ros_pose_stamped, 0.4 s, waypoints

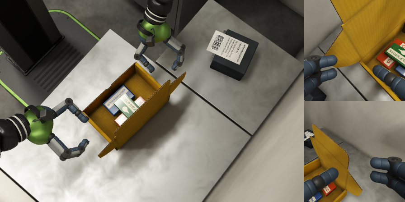R 546 -161 1100, 73 53 -43, 66 -72 22, 45, tips 0 -32 129, 12 31 130, -12 30 131. L 553 117 965, 65 -37 -66, -70 -63 -34, 53, tips 0 37 135, 12 -33 135, -12 -34 135. Base. Camera 764 -189 2030, -16 19 -97, 76 65 1
right_pose: {position: {x: 0.5463, y: -0.1613, z: 1.1002}, orientation: {x: -0.767, y: -0.358, z: -0.523, w: 0.103}}
right_gripper: {position: 0.0454}
right_thumb: {thumb_x: 0.0000, thumb_y: -0.0319, thumb_z: 0.1291}
right_index: {index_x: 0.0115, index_y: 0.0309, index_z: 0.1305}
right_middle: {middle_x: -0.0115, middle_y: 0.0304, middle_z: 0.1308}
left_pose: {position: {x: 0.5525, y: 0.1172, z: 0.9651}, orientation: {x: 0.802, y: -0.431, z: 0.412, w: 0.008}}
left_gripper: {position: 0.0532}
left_thumb: {thumb_x: 0.0000, thumb_y: 0.0368, thumb_z: 0.1354}
left_index: {index_x: 0.0115, index_y: -0.0335, index_z: 0.1348}
left_middle: {middle_x: -0.0115, middle_y: -0.0335, middle_z: 0.1348}
base: {forward: 0.0000, left: 0.0000, turn_left: 0.000}

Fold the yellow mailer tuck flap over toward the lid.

right_pose: {position: {x: 0.5814, y: -0.1621, z: 1.0568}, orientation: {x: -0.635, y: -0.439, z: -0.606, w: 0.194}}
right_gripper: {position: 0.0457}
right_thumb: {thumb_x: 0.0000, thumb_y: -0.0326, thumb_z: 0.1289}
right_index: {index_x: 0.0115, index_y: 0.0304, index_z: 0.1304}
right_middle: {middle_x: -0.0115, middle_y: 0.0306, middle_z: 0.1309}
left_pose: {position: {x: 0.6044, y: 0.1826, z: 0.9580}, orientation: {x: 0.689, y: -0.627, z: 0.358, w: 0.064}}
left_gripper: {position: 0.0480}
left_thumb: {thumb_x: 0.0000, thumb_y: 0.0317, thumb_z: 0.1329}
left_index: {index_x: 0.0115, index_y: -0.0316, index_z: 0.1335}
left_middle: {middle_x: -0.0115, middle_y: -0.0316, middle_z: 0.1335}
